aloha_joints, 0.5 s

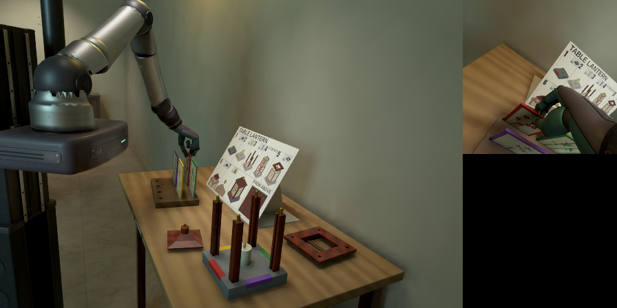R joints -81 58 4 86 109 -37 -63, 221 566 948, 1 1 -100, 91 41 1, 0, tips 15 39 123, 23 53 126, 6 54 124, -10 40 61, -21 39 55. Torso joints 832. Base. Camera 507 -671 1294, -8 96 -26, 99 10 7
[-1.408, 1.005, 0.061, 1.495, 1.907, -0.637, -1.092, 0.00, 0.015, 0.039, 0.123, 0.023, 0.053, 0.126, 0.006, 0.054, 0.124, -0.010, 0.040, 0.061, -0.021, 0.039, 0.055, 0.832, 0.000, 0.000, 0.000]

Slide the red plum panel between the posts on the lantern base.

[-1.349, 0.808, 0.145, 1.530, 2.044, -0.750, -1.298, 0.00, 0.017, 0.049, 0.120, 0.022, 0.048, 0.123, 0.006, 0.050, 0.122, -0.010, 0.041, 0.057, -0.021, 0.041, 0.052, 0.832, 0.000, 0.000, 0.000]
